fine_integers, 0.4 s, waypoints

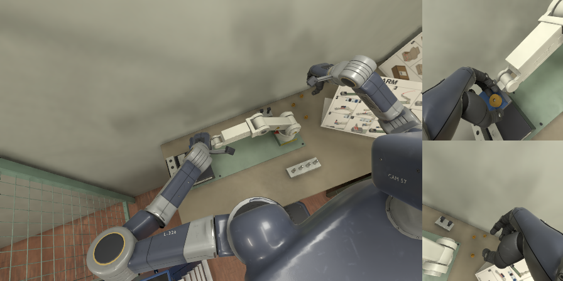R 474 -216 364, 1 0 -100, 99 -17 1, 19, tips 14 23 124, 15 71 126, 7 43 74, -9 40 66, -22 39 59. L 422 249 281, 0 0 -100, -98 22 0, 33, tips 16 -22 124, 24 -71 126, 7 -69 125, -10 -41 63, -22 -39 56. Base. Camera 98 245 1065, 41 -3 -91, -34 -93 -13
47374,-21558,36386,23953,20256,86,1868,1440,2339,12398,1489,7100,12557,652,4315,7418,-948,3978,6556,-2167,3894,5908,42217,24879,28099,19587,-24531,-41,3311,1569,-2221,12426,2402,-7118,12578,650,-6946,12505,-966,-4104,6346,-2193,-3929,5646,0,0,0

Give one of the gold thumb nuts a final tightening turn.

47414,-21531,36371,23957,20262,86,1857,1451,2319,12400,1471,7089,12556,571,4320,7445,-950,3980,6530,-2140,3916,5855,42392,24989,27982,26730,-16458,-43,3482,1640,-2188,12424,2400,-7126,12576,612,-7257,12586,-966,-4100,6537,-2103,-3931,5911,5,11,4
